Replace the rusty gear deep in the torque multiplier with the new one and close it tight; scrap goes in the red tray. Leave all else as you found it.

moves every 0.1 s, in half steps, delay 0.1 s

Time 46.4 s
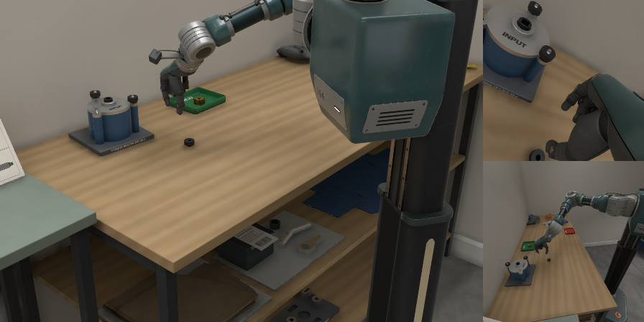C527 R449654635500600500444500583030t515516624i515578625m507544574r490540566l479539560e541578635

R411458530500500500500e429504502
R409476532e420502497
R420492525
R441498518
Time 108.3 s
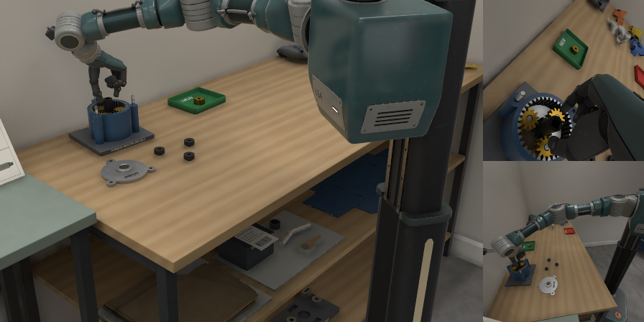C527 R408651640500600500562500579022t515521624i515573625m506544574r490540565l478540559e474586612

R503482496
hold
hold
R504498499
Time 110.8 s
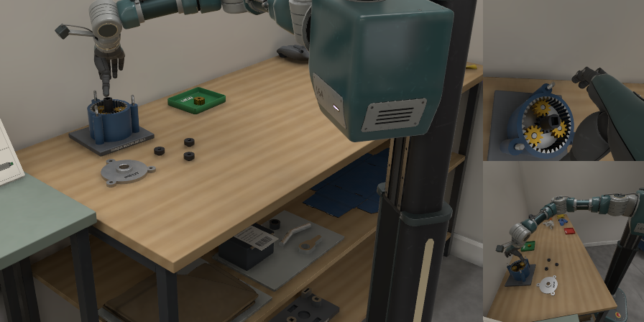C527 R407647638502600492477508597096t515468610i521626610m504626611r487627608l470622587e495579627

Rt500499499
R505510497
R505534497
R503554496500498500500
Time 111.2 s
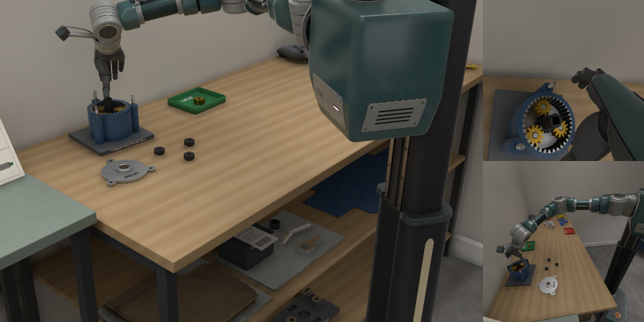C527 R407649637502600492477508597096t515468610i521626610m504626612r487627608l470622587e494580627

R500560498
R502554498
R504540499
R504524499
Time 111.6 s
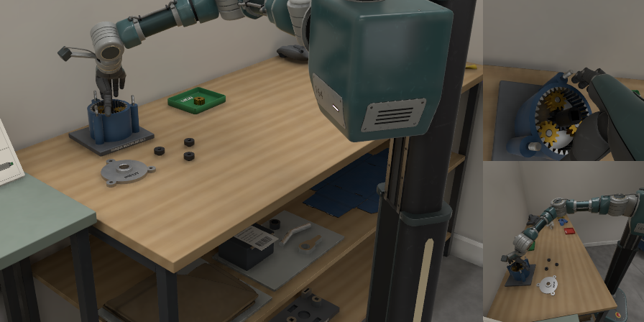C527 R407661637503600492476508597096t515468610i521626610m504626612r487627608l470622587e492582625

hold
hold
hold
Rt500504504i500496504m500495504r500495504l501497504
hold
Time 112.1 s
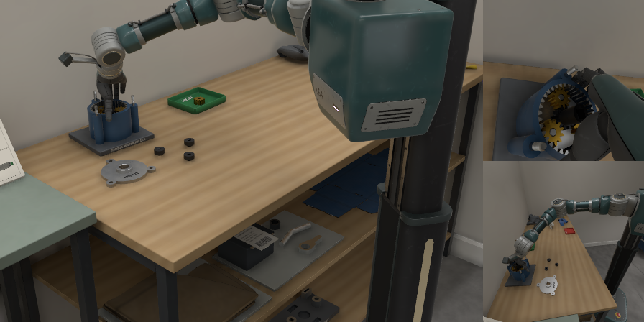C527 R407663637502600492476508597096t515468610i521626611m504626612r487627608l470622587e491583625

Ri500495504m500495504r500495504l501496504
Rt500502501i500493505m500495504r500495504l501495505
Ri500498501m500495504r500495504l501495505
Rt500502501m500494504r500494504l500495504
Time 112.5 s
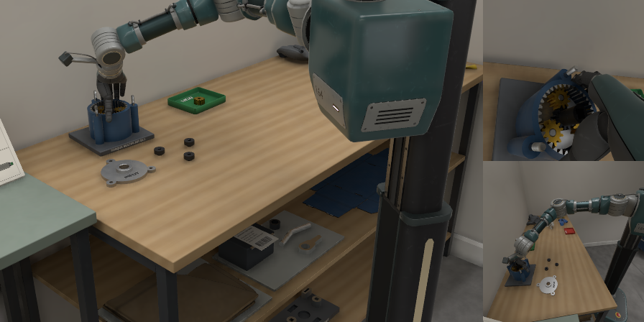C527 R407663638502600492476508597096t515472614i521621615m504620618r487620614l472615594e491583625

Rt500502502m500499500r500494504l500495504
Rt500504503r500494503l500496503
Rt500505503r500494503l500495503
Rt500505502r500499500l500496503
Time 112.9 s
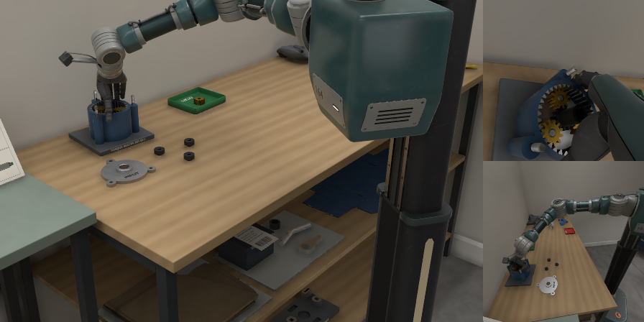C527 R407663638502600492476508597096t515476617i521621615m504619618r487614618l472609599e491583625

Rt500504502l500496503
Rt500503502l500496503
Rl500496503
Rt500502501r500499500l500497502
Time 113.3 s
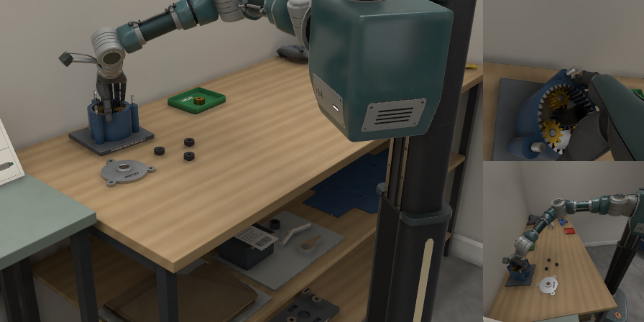C527 R407663637502600492476508597096t515481619i521621615m504619618r487614617l472604602e491583625

Rt500504502l500501499
Rt500505502
Rt500504502r501500500
Rt500503502
hold
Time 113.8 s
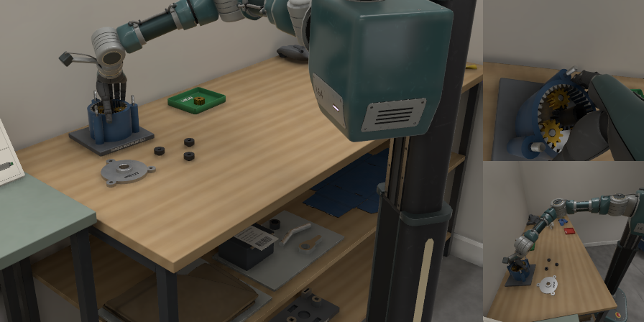C527 R408663638502600492476508597096t515485621i521621615m504619618r487614617l472603603e491583625

Rt501503501
Rt500505501
Rt500504501
Rt500502500
Rt500498500
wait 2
Rt500503501
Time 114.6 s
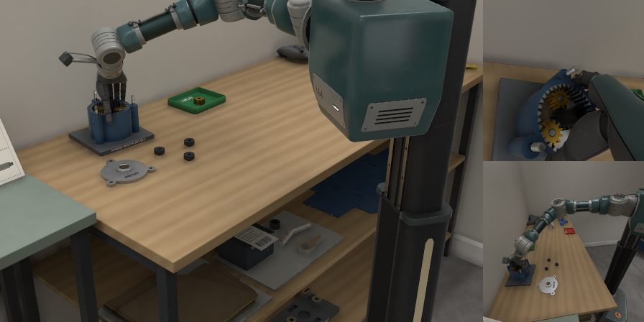C527 R408663638502600492476508597096t515489623i521621615m504619618r488615617l472603603e491583625

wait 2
Rl500504498
Rt500525504i500489505m500493502r500497501l500509494
Rt502551500i499478508m500486503r500494502l500508495
Rt504569491i499468509m500480504r500490503
Rt503565490i499468508m500479504r501489503
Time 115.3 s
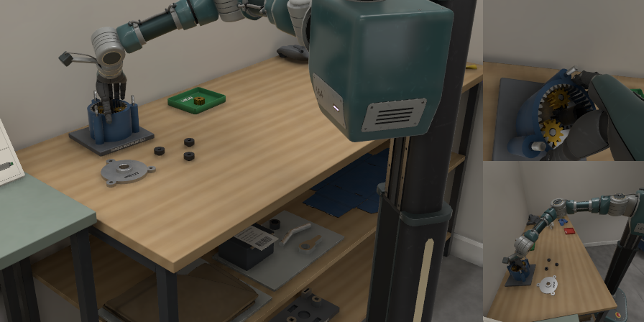C527 R407663637502600492476508597096t515496625i521619615m504619618r487615617l472610599e491583625

Rm501478504
Rt502561490l500498501
hold
hold
R502482500l500502498
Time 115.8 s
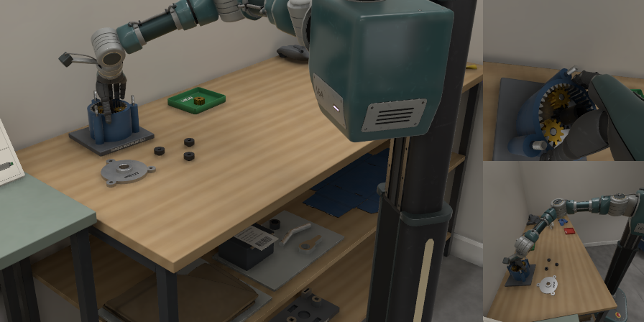C527 R407663637502600493476508597096t516499625i521619615m503619618r487615617l472609599e491583625

R502466500
R502450498
R502440498
R504430499t500561490
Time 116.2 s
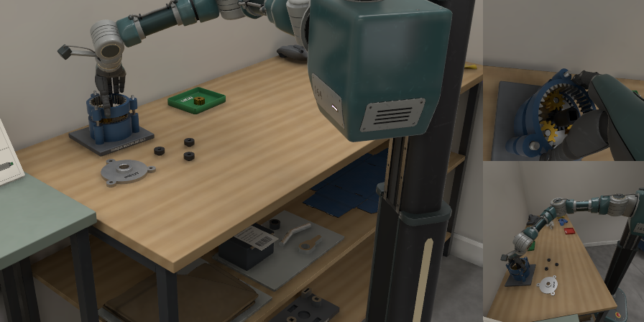C527 R407657637502600492476508597096t516499625i521619615m504619618r487614617l472611597e493582626

R502430498
R503436496
R505444495
R509458481
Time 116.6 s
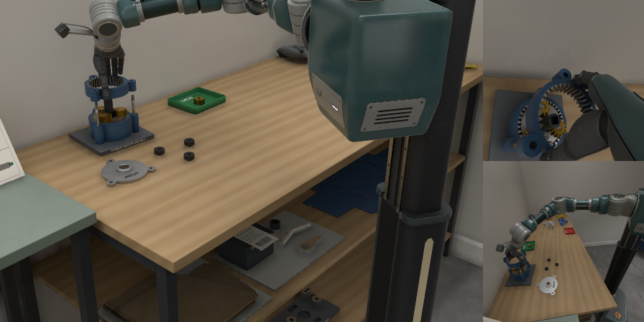C527 R407645637502600492476508597096t516499625i521619615m504619618r487614617l472611597e495580627

R515474462r502489504l500500501
R525490435
R532500416500502500500
R536506404t499561491m501478504r502487504l500498501
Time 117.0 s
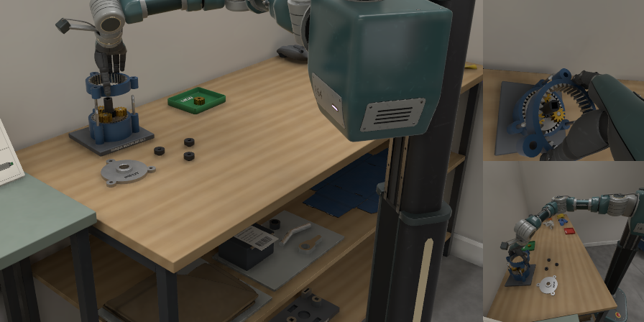C527 R411641627502600492476508597096t516499625i521619615m504619618r487615617l472611597e497579628

R536510402502502500500r502488504l500500499
R536516404l500499501
R533526410m501477504l500502499e475504490
R529544419r502490503l501500500e472506486
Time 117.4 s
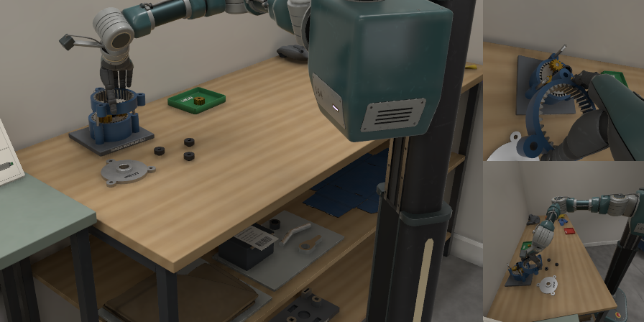C527 R418645607501600493478507597096t515499625i521618615m504619618r487615618l472611598e495580627

R526560431500502500500l500498501e466514481
R524574441
R521576450t501561491l500501499
R517564462
